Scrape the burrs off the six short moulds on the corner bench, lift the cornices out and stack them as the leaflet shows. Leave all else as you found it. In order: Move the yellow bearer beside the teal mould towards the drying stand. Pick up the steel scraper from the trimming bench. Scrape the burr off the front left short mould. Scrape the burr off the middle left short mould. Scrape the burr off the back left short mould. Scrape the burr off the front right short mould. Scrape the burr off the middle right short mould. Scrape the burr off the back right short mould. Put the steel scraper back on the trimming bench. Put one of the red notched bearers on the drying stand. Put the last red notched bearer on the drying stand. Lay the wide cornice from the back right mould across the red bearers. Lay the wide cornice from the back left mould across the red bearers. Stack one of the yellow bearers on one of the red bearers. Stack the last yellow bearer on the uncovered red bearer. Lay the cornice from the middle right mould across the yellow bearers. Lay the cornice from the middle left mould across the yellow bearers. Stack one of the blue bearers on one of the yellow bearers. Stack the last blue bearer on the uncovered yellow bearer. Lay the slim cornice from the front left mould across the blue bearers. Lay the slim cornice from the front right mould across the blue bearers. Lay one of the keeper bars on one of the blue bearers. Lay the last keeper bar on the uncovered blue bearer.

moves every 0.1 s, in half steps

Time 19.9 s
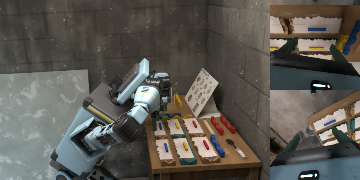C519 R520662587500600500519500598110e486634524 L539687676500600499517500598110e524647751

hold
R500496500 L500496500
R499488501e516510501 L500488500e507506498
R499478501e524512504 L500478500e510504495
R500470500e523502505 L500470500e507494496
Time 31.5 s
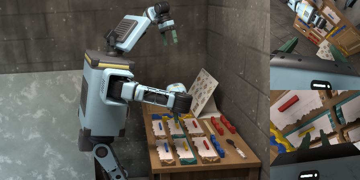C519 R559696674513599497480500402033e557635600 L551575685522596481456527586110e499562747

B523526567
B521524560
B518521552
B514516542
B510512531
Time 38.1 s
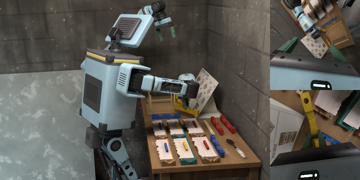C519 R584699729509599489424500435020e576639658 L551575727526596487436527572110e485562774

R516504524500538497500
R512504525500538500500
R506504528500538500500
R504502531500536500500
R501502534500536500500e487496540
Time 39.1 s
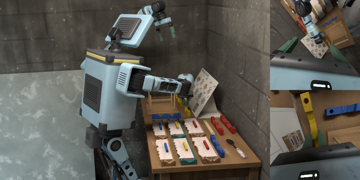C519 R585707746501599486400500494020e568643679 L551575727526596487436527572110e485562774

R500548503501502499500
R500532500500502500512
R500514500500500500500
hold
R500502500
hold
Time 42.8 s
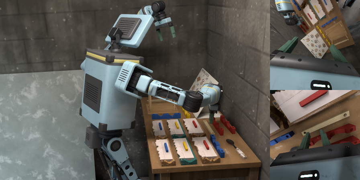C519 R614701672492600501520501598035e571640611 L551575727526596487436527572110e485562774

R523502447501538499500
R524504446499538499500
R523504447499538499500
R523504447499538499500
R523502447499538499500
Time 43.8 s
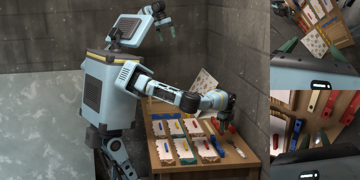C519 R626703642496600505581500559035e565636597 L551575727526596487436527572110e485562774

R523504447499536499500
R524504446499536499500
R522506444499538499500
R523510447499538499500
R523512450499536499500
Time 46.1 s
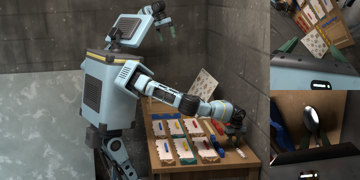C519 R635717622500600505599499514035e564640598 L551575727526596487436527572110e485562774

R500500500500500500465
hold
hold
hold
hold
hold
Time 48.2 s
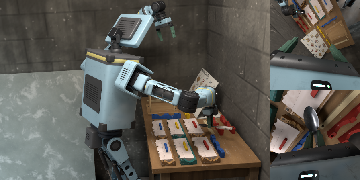C519 R607700655506600497554500584015e563634593 L551575727526596487436527572110e485562774

R459498549498464496500
R458498551497462494500
R456498549497462494500
R456498549498464496500
R457498548500464497500
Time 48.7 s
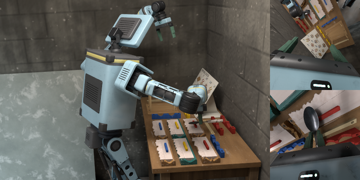C519 R595700669511599497522500598015e565637598 L551575727526596487436527572110e485562774

R456498546501464496500
R455498545500464494500
R453498547500464494500
R452498545501464496500
R450498544501464496500e511508527
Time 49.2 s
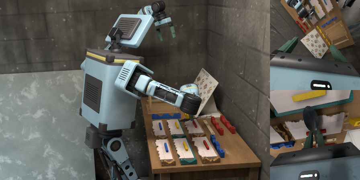C519 R583699682516599502487500599015e567641604 L551575727526596487436527572110e485562774

R452498542501464496500
R452498542501464496500
R449498542501462496500
R447498541503462494500
R446498540504464496500
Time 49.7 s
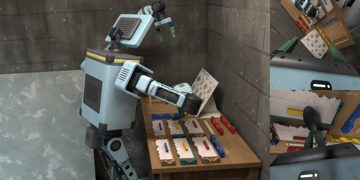C519 R569699693519598510453500588015e570645612 L551575727526596487436527572110e485562774

R446498540504464496500
R446498540504464496500
R444498538503464497500
R444498536503464497500e507510539
R443496537504464496500e507508539
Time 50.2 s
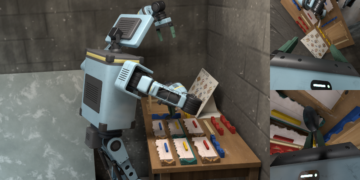C519 R554699704517597519426500567015e572649622 L551575727526596487436527572110e485562774

R442498536506464497500
R440498534504464498500
R440498534504462498500
R439498533506462497500
R439498533507464498500
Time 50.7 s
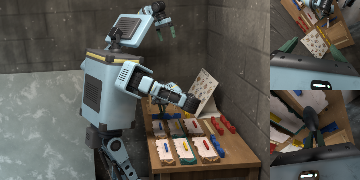C519 R538698714511595528407500537015e572653634 L551575727526596487436527572110e485562774

R439498530506466500500
R443496528506468500500
R453498524504472498500e498502540
R465498517503478500500
R480498509
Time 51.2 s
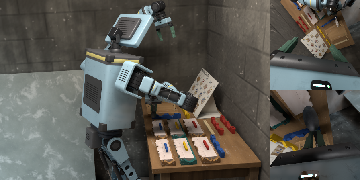C519 R524698721504594534401500510015e572655645 L551575727526596487436527572110e485562774

R493500502
hold
hold
R502496516513500498500
R502496530524498498500
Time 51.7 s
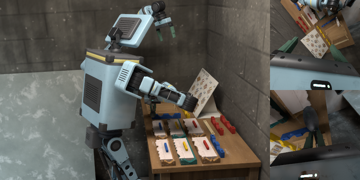C519 R523697723503593538400500509015e571656645 L551575727526596487436527572110e485562774

R501518523521498498500
R502538510511500500500
R503538494
R502524483500500500500
R502512477486500500500
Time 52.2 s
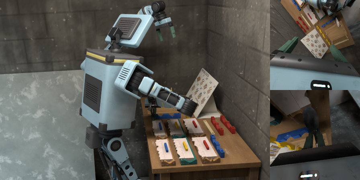C519 R524704724504589546400500508015e569660638 L551575727526596487436527572110e485562774

R501508479470500502500
R501510476459500503500
R501508473458500501500
R501508470458498501500
R502508466458498501500
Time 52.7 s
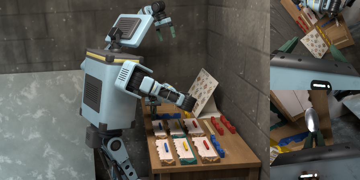C519 R524704723501598521400499509015e570657651 L551575728526596487436527572110e485562774

R502510458466498501500e505488527
R502500472
R501498487
R499498499497500500500
R499500501
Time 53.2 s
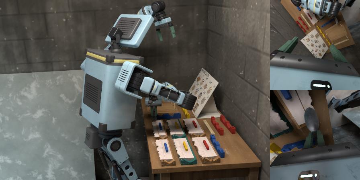C519 R524706716500600505400500508015e571656653 L551575727526596487436527572110e485562774

hold
R501500501503500500500
R499500516511500500500
R498500528520500499500
R498502526523500499500
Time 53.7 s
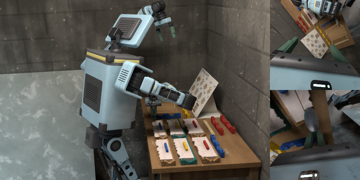C519 R524706719501599512400500508015e570656653 L551575727526596487436527572110e485562774

R498504514521500498500
R499502501514500500500
R501502496506500500500
R503500489
R501500484
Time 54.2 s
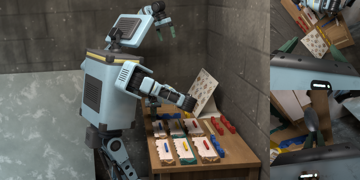C519 R524706720502597523400500508015e570658648 L551575727526596487436527572110e485562774

R501500482
R498500482
R492500482
R485500483
R480500481
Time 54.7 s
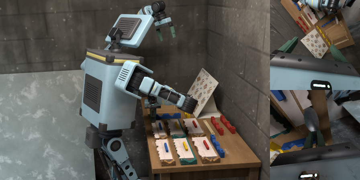C519 R522706715502597522400500508015e570658644 L551575727526596487436527572110e485562774

R477500484
R483498498
R491492516
R496480524
R502470521
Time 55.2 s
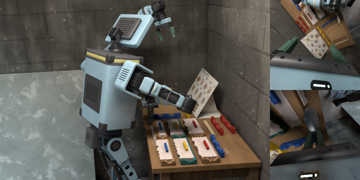C519 R518704716502597522400500508015e569659648 L551575727526596487436527572110e485562774

R520476505
R544488489503500500500
R570492478506500500500e521462426
R587488478506500500500
R595486493506500500500
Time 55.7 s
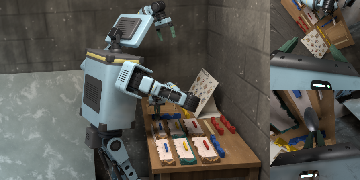C519 R533700713502597525400500508015e573651636 L551575727526596487436527572110e485562774

R590488516506500500500
R568492550504502498500
R545500575504502498500
R523520563
R511536535
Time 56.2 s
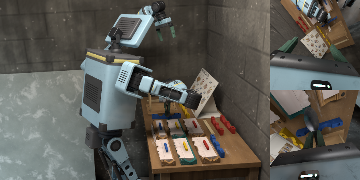C519 R549700725502596528400500509015e575648638 L551575727526596487436527572110e485562774

R503536506
R501526487
R502514477490500499500
R502506474477500501500e508484518
R502506469466500504500
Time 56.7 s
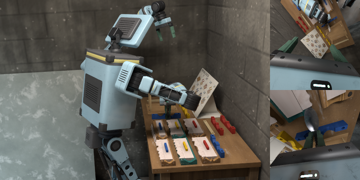C519 R550705725502597523400500509015e574650639 L551575727526596487436527572110e485562774

R502508463462498502500
R503510456472498501500
R503512456
R502498483497500500500
hold
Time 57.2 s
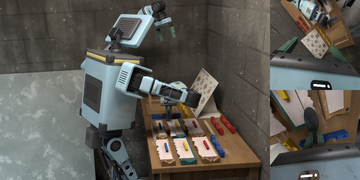C519 R550706717501600506400500509015e575648642 L551575726526596487436527572110e485562774

hold
R499500501
R499500501503500500500
R499500518516500498500
R499498533530500498500
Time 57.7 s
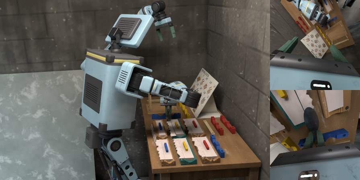C519 R550706719501600510400500509015e575648642 L551575727526596487436527572110e485562774

R499498527535500498500
R499498513534500499500
R499498501523500499500
R500498494
R500500489
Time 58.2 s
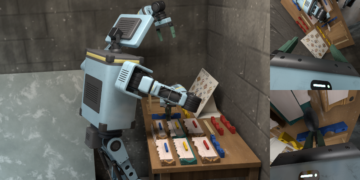C519 R550706722503595532400500509015e573651632 L551575727526596487436527572110e485562774

R501502484
R501500482
R499500480
R492500482
R484500482
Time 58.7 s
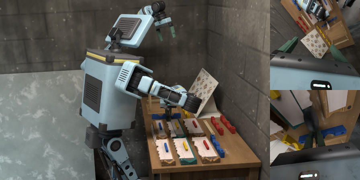C519 R549706718503595532400500509015e573650628 L551575727526596487436527572110e485562774

R480500481
R478500485
R484498499
R491492516
R496480524
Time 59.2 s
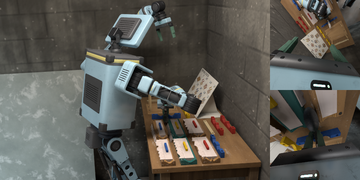C519 R545705716503595532400500509015e572651628 L551575727526596487436527572110e485562774

R502470521
R524476504
R552486489503500500500e505470466
R579490478506500500500
R597488479506500500500
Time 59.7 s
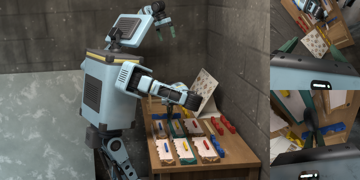C519 R555700716503594534400500509015e574645624 L551574727526596487436527572110e485562774

R600488499506500500500
R594488528506500500500
R572494560504500498500
R549504579504500498500
R523528557
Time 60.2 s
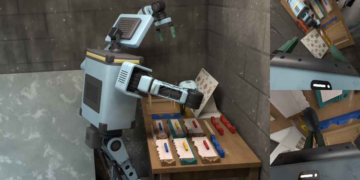C519 R577698726503593537400500508015e575643629 L551575727526596487436527572110e485562774

R506544522
R500538492499500499500e499508499
R501520476493500499500
R502506474480500501500
R501504479466500504500
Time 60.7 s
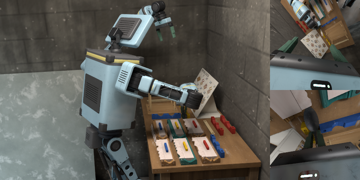C519 R578705726503594533400500508015e576645632 L551575727526596487436527572110e485562774

R502508474458500504500
R502508469458500501500
R503508462469500501500
R504510455480500501500
R503514456
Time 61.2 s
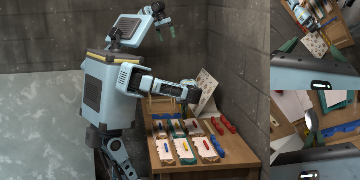C519 R578706720500600506400500509015e577642641 L551575728526596487436527572110e485562774

hold
hold
hold
hold
hold
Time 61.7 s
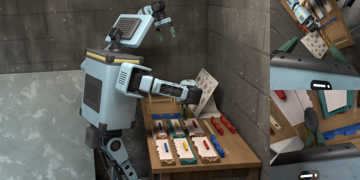C519 R578706719501600505400500509015e577642640 L551575727526596487436527572110e485562774

R500498508511500500500
R499498518523500499500
R500500517527500498500
R499502510524500498500
R500502503514500500500
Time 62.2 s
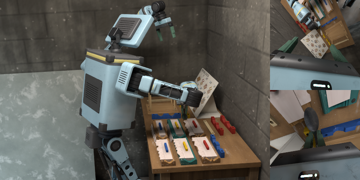C519 R578706722502597522400500509015e576644634 L551575727526596487436527572110e485562774

R501502496506500500500
R501502487
R497502480
R491500480
R485498481
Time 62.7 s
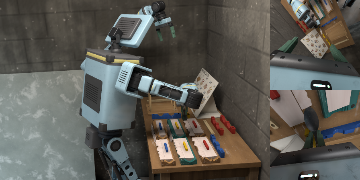C519 R578706719502597525400500509015e575644629 L551575727526596487436527572110e485562774

R480500481
R480500484
R484498499
R491492516
R495480523
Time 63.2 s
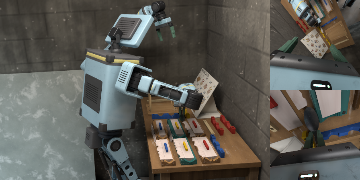C519 R573706717502597524400500509015e575644628 L551575727526596487436527572110e485562774

R499472521
R499478513
hold
hold
hold
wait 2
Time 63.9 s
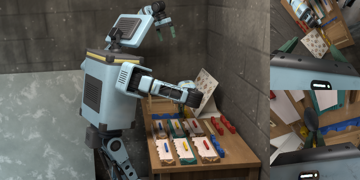C519 R573701720502597524400500509015e576643631 L551575727526596487436527572110e485562774

R512490508500492500500e504488507
R522480518500486500500e506482517
R529472527500480500500e506480525
R531470529500478500500
R526474525500480500500
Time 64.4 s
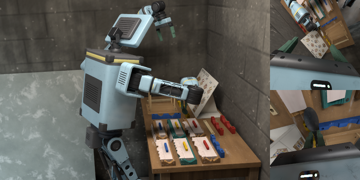C519 R579696725499597524400500495015e577639636 L551575727526596487436527572110e485562774

R516484515500488500500
R507490507500494500500
R504496501
hold
hold
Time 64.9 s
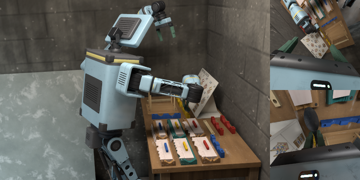C519 R581694727497597524401500488015e578638638 L551575727526596487436527572110e485562774

hold
hold
B499500496
B497501487
B495502473
B492503459
